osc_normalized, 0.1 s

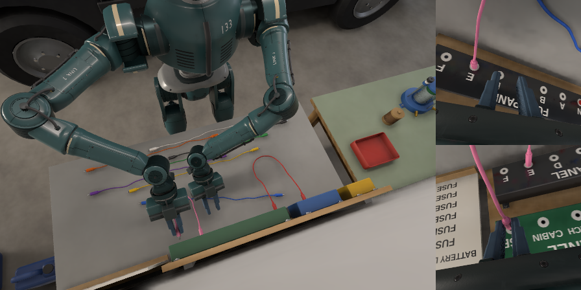R 573 -221 1018, 68 0 -74, 0 100 0, 11. L 532 -95 901, 71 4 -70, -14 99 -9, 26. Base. Camera 639 -160 1760, -36 17 -92, 31 95 5

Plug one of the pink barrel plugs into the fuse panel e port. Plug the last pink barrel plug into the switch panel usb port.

[0.028, -0.001, -0.001, 0.000, 0.000, 0.000, 0.99, 0.000, 0.000, 0.000, 0.000, 0.000, 0.000, 0.53, 0.000, 0.000, 0.000]
